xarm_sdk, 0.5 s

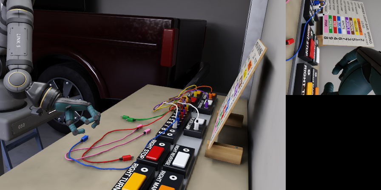R 503 -127 134, 64 -18 -75, 58 75 31, 10, tips 14 22 90, 15 54 91, 5 37 62. Base. Camera 834 -661 432, -32 90 -29, 93 35 6
arm.set_servo_cartesian([502.6, -127.3, 134.4, 157.1, 36.0, 128.2])
arm.set_gripper_position(108)
arm.move_thumb(14.2, 22.4, 89.6)
arm.move_index(14.8, 53.8, 90.6)
arm.move_middle(5.4, 36.5, 61.8)
base.move(0.0, 0.0, 0.0)

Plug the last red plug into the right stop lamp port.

arm.set_servo_cartesian([544.2, -46.5, 94.3, 167.9, 45.7, 183.0])
arm.set_gripper_position(125)
arm.move_thumb(14.3, 22.6, 90.6)
arm.move_index(14.5, 56.0, 91.2)
arm.move_middle(5.4, 37.1, 62.7)
base.move(0.0, -0.1, 0.0)
